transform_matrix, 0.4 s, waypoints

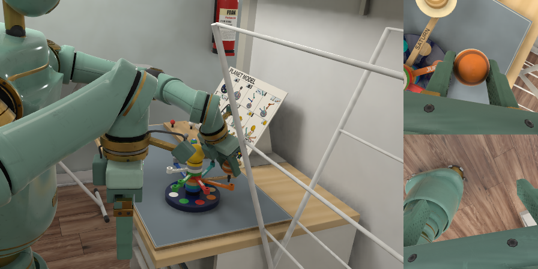R 338 -367 245, 0 0 -100, 0 -100 0, 110. L 599 42 139, 43 25 -87, 51 -86 0, 39. Base. Camera 353 -890 601, 16 92 -36, 99 -15 7
right matrix: 1.000 0.000 0.002 0.338 0.000 -1.000 0.001 -0.367 0.002 -0.001 -1.000 0.245; gripper: 0.110
left matrix: 0.745 0.511 0.429 0.599 0.444 -0.860 0.253 0.042 0.497 0.002 -0.867 0.139; gripper: 0.039
base: 0.000 0.000 0.000

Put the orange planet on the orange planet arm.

left matrix: 0.745 0.511 0.429 0.607 0.445 -0.860 0.252 0.048 0.498 0.003 -0.867 0.137; gripper: 0.029
